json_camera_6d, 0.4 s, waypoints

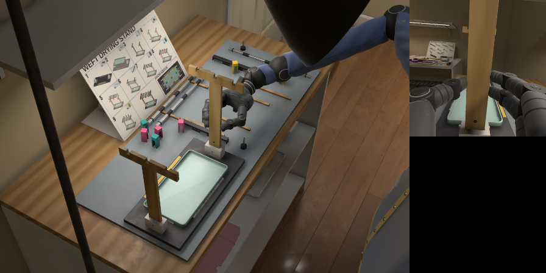R 38 -44 1665, -52 60 -61, -85 -37 36, 34, tips 0 -28 175, 15 28 178, -15 28 177. Base. Camera 1318, 0 -70 -71
{"arm": {"position": [0.038, -0.044, 1.665], "rotation": [0.013, -0.707, -0.707, -0.855, -0.375, 0.359], "gripper": 0.034, "thumb": [0.000, -0.028, 0.175], "index": [0.015, 0.028, 0.178], "middle": [-0.015, 0.028, 0.177]}, "base": [0.000, 0.000, 0.000]}

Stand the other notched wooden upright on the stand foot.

{"arm": {"position": [0.038, -0.036, 1.673], "rotation": [0.014, -0.707, -0.707, -0.855, -0.375, 0.358], "gripper": 0.019, "thumb": [0.000, -0.006, 0.167], "index": [0.015, 0.009, 0.172], "middle": [-0.015, 0.009, 0.171]}, "base": [0.000, 0.000, 0.000]}
